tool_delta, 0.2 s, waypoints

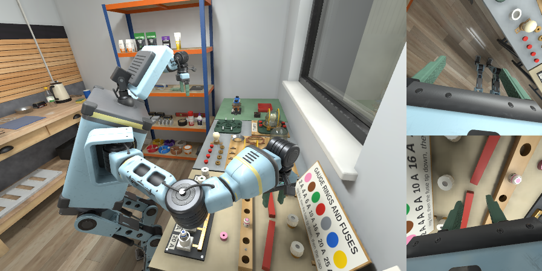R 213 514 454, -1 100 0, -97 -1 -22, 47. L -137 305 1190, 0 100 0, 37 0 -93, 110. Base. Camera 1461, -3 47 88, 100 6 0

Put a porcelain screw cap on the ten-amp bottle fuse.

R516474504501501456500 L500500500 B500500500
